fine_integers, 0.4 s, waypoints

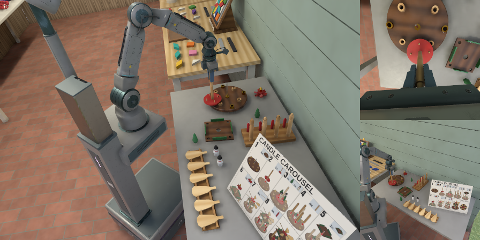R 477 -213 190, 0 0 -100, -57 -82 0, 15. Base. Camera -507 -926 1027, 51 53 -67, 62 -78 -14
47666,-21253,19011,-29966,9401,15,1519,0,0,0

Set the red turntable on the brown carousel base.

47722,-21389,21398,-29970,9400,11,0,42,0,-5
